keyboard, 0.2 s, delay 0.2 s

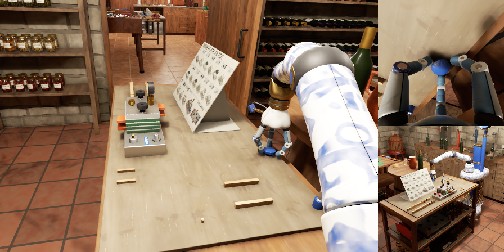R 285 444 737, 0 100 0, 97 0 25, 44, tips 0 -29 147, 26 15 147, -27 16 146. Base. Camera 479, 2 45 89, 100 -4 0

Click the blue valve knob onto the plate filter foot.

> x22 thumb 0 -1 0 index -3 -2 0 middle -1 -1 0
